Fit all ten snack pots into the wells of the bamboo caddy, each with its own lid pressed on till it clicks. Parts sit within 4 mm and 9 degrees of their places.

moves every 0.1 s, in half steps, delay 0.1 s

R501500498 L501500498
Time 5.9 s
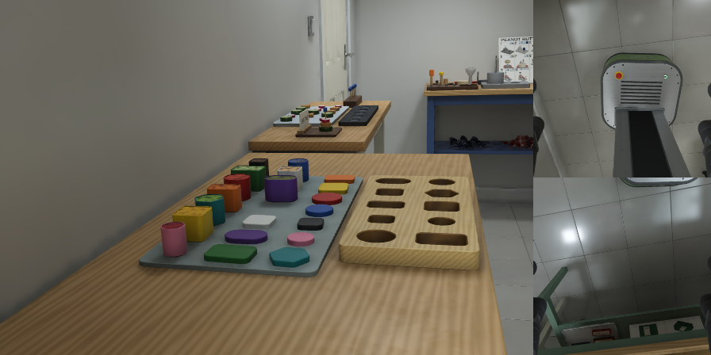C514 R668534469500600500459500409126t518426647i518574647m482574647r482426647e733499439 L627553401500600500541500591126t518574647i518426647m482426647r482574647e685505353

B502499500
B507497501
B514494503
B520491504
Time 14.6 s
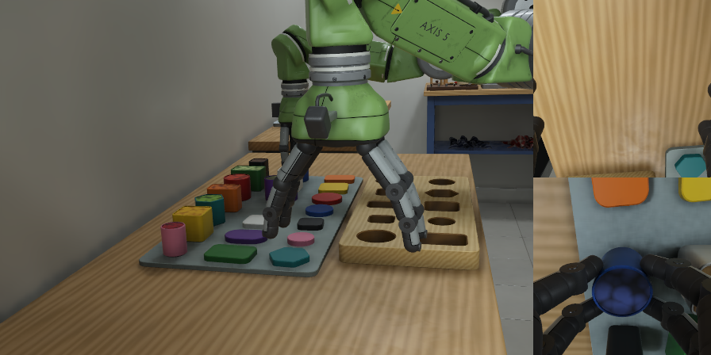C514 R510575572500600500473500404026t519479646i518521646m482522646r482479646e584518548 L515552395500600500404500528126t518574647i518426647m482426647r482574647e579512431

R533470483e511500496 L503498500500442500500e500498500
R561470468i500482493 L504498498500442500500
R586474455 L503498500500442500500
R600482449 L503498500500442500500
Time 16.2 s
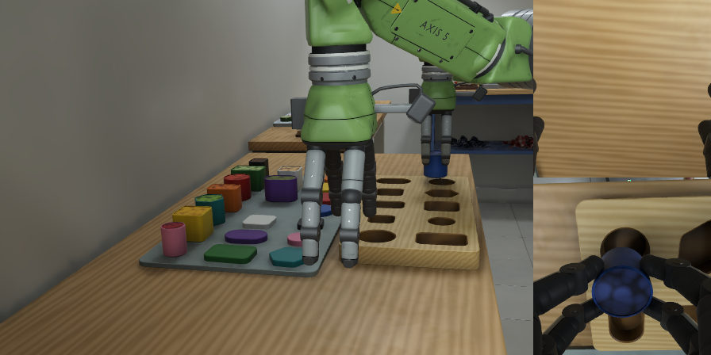C514 R579567536499600500473500404026t519479646i518521646m482521646r482479646e654522535 L515552395500600500473500404126t518574647i518426647m482426647r482574647e579511431

R508502497
hold
hold
hold
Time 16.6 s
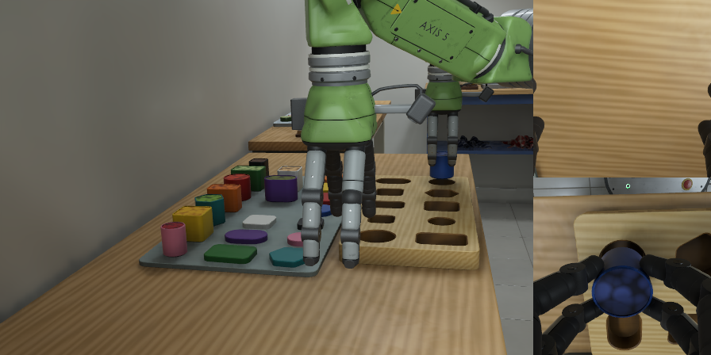C514 R580567536500600500473500404026t519479646i518521646m482521646r482479646e655522535 L515552395500600500473500404126t518574647i518426647m482426647r482574647e579511431

hold
R503514500500500503500t500507498i500490497m500490497r500510497
R503528500t500501500i500499500m500499500r500501500
R503534500t500499500i500501500m500501500r500499500
R503532500t500498500i500501500m500501500r500499500
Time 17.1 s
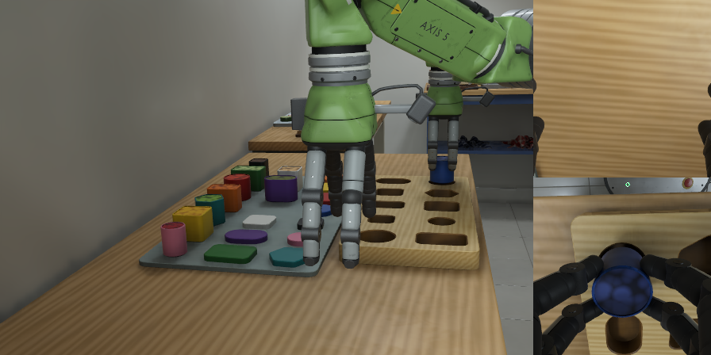C514 R580572536499600500473500404029t519478646i518523647m482523647r482478647e656524536 L515552395500600500473500404126t518574647i518426647m482426647r482574647e579511431

R502524501t500498500i500502500m500502500r500498500
R502514501t500498500i500502500m500502500r500498500
Rt500495500i500506500m500506500r500494500
Ri500505500m500505500r500495500
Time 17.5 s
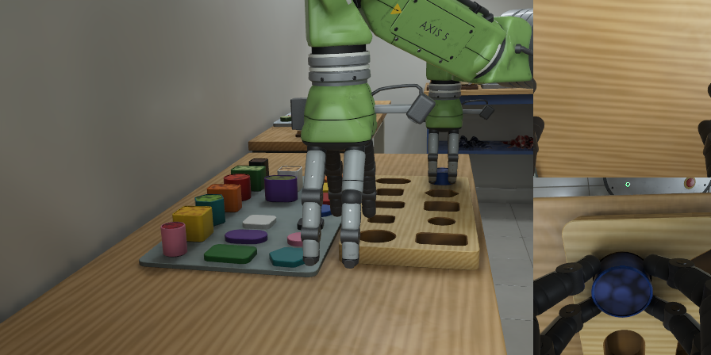C514 R580576536499600500473500404033t519476646i518525647m482525647r482475647e657525536 L515552395500600500473500404126t518574647i518426647m482426647r482574647e579511431

hold
Ri500501500m500501500
R502496501t499497500i500502500m500502500r500498500
R500478500t499492500i500508500m500508500r500492500
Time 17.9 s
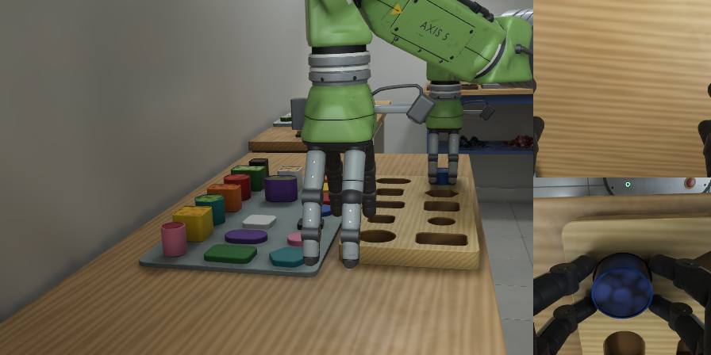C514 R580576536499600500473500404041t519472646i518529647m482529647r482471647e657525535 L515552395500600500473500404126t518574647i518426647m482426647r482574647e579511431

R496456502t500487500i500513500m500513500r500487500
R475440508t500489500
R449438514
R421460519
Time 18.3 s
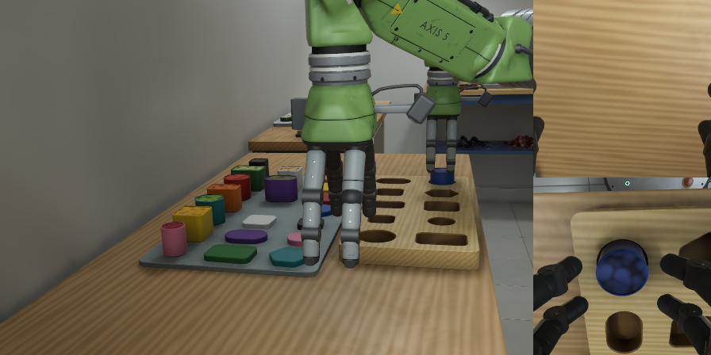C514 R575564537499600500473500404066t518459646i518541647m482541647r482459647e649523535 L515552395500600500473500404126t518574647i518426647m482426647r482574647e579511431

R404484523
R398496526
R398500526
R398500526
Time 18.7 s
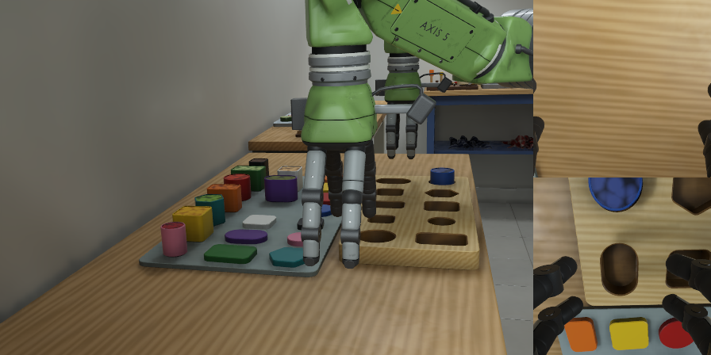C514 R556562542500600500473500404068t518458646i518542647m482542647r482458647e626524535 L515552395500600500473500404126t518574647i518426647m482426647r482574647e579511432

R400500524
R400500524
R400502524
R400504524
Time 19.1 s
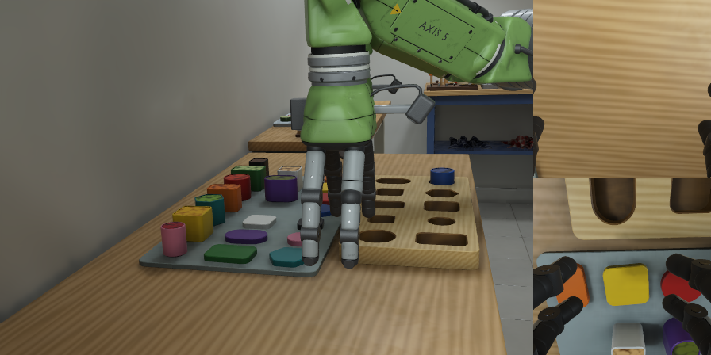C514 R533562547500600500473500404068t518458646i518542647m482542647r482458647e603523538 L515552395500600500473500404126t518574647i518426647m482426647r482574647e579511432

R400508524
R405512524500500500500
R415516522
R440518514
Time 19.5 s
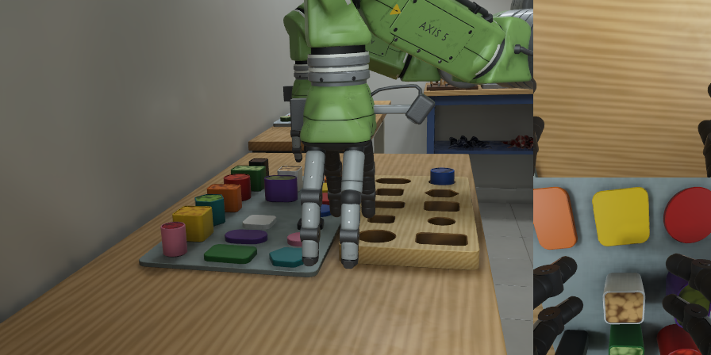C514 R512564552501600500473500404068t518458646i518542647m482542647r482458647e583520541 L515552395500600500473500404126t518574647i518426647m482426647r482574647e579511432

R468518507
R490512502
hold
R503500500500500503500
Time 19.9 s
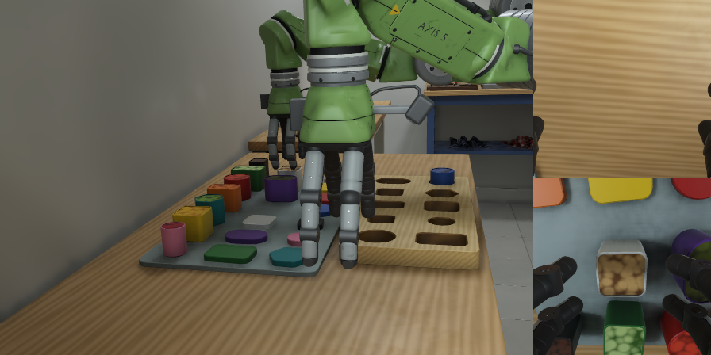C514 R505568553501600500473500404068t518458646i518542647m482542647r482458647e580520542 L515552395500600500473500404126t518574647i518426647m482426647r482574647e579511432

hold
R502502501t500503500i500497500m500497500r500503500
R502518501t500509500i500492500m500492500r500508500
R503534503t500512500i500488500m500488500r500512500
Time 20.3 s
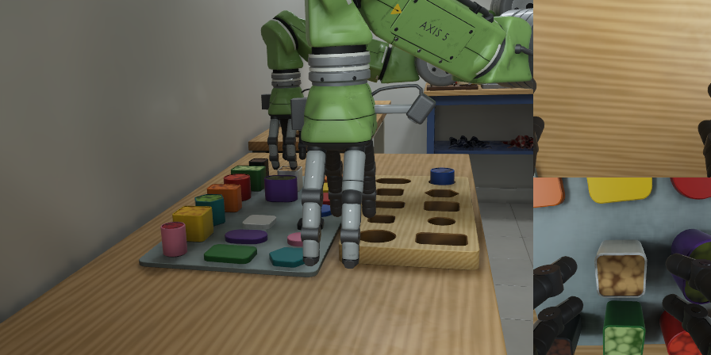C514 R505569553500600500473500404062t518461646i518539647m482539647r482460647e580521542 L515552395500600500473500404126t518574647i518426647m482426647r482574647e579511432

R504532501t500512500i500488500m500488500r500512500
R503524500t500512500i500488500m500488500r500512500
R503514500t500508500
Rt500503499i500494498m500494498r500506498
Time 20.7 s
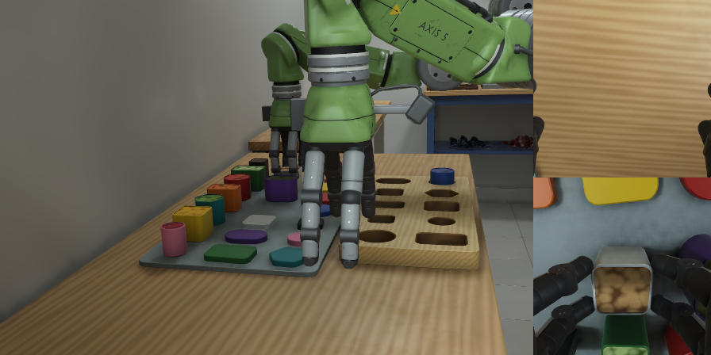C514 R505575553500600500473500404041t518472647i518529647m482529647r482471647e581523542 L515552395500600500473500404126t518574647i518426647m482426647r482574647e579511432

R503502500t500508497i500486496m500486496r500513496
R504496498t500513495i500479493m500479493r500520493
R515480492i500480494m500480494
R531464482
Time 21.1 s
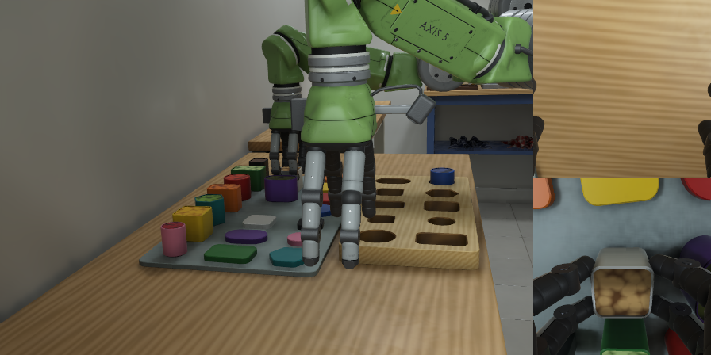C514 R506574553500600500473500404039t519473646i518528646m482528646r482472646e582523542 L515552395500600500473500404126t518574647i518426647m482426647r482574647e579511432

R558464463
R584472446
R596482438
R596490438
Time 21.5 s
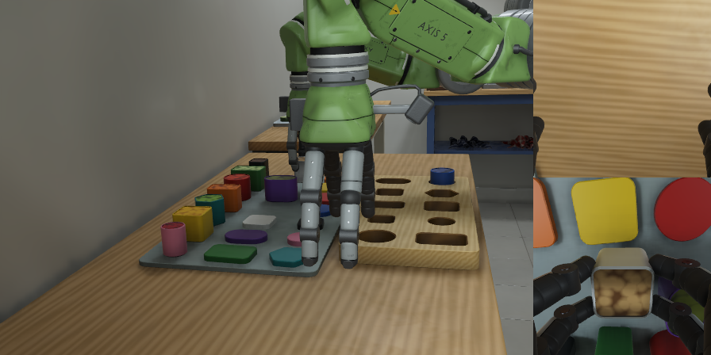C514 R522567542499600500473500404039t519473646i518528646m482528646r482472646e597525537 L515552395500600500473500404126t518574647i518426647m482426647r482574647e579511432

R595498436
R593500438
R591500441
R585502444
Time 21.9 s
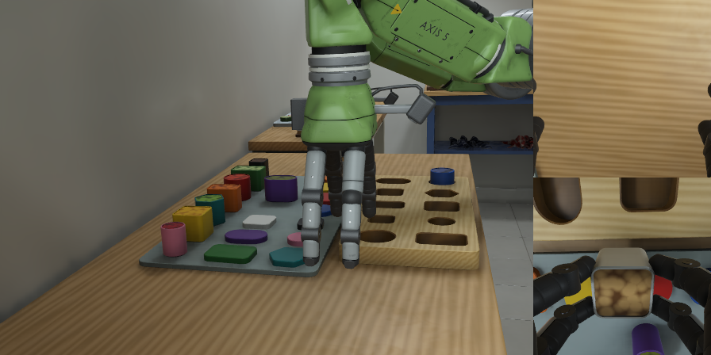C514 R539567530499600501473500404039t519473646i518528646m482528646r482472646e615528535 L515552395500600500473500404126t518574647i518426647m482426647r482574647e579511431

R565502458
R542502473
R522502487
hold
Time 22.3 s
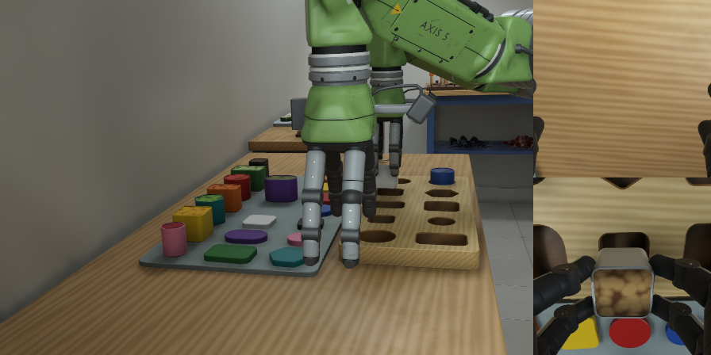C514 R551567522499600500473500404039t519473646i518528646m482528646r482472646e624529536 L515552395500600500473500404126t518574647i518426647m482426647r482574647e579511431

hold
hold
R503512500500498500500t500509498i500485496m500485496r500514497
R504524501498496499500t500503499i500495499m500495499r500505499
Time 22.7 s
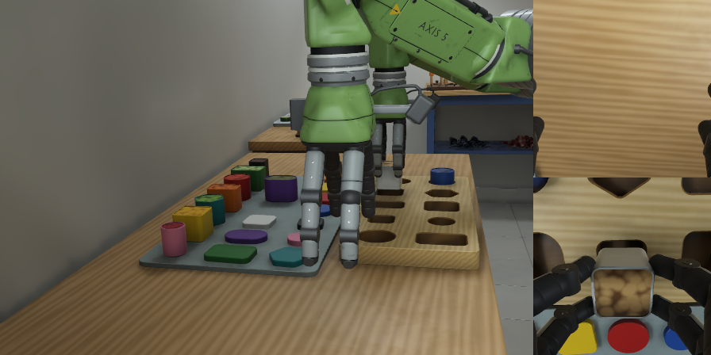C514 R551568522500600500473500404039t519473646i518528646m482528646r482472646e624529536 L515552395500600500473500404126t518574647i518426647m482426647r482574647e579511431

R504530501t500499500i500501500m500501500r500499500
R503530500t500499500r500499500
R500522500t500499500i500502500m500502500r500499500
R502512501t500498500i500502500m500502500r500498500
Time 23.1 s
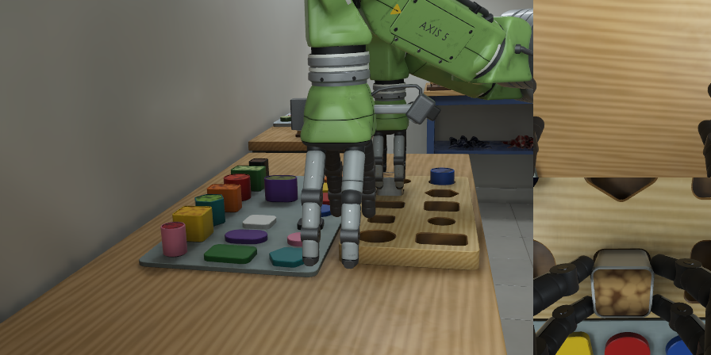C514 R552574522501600500475500403042t519471646i518530647m482530647r482470646e624532536 L515552395500600500473500404126t518574647i518426647m482426647r482574647e579511431

Rt500495500i500505500m500505500r500495500
hold
Ri500503500r500497500
Rt500498500
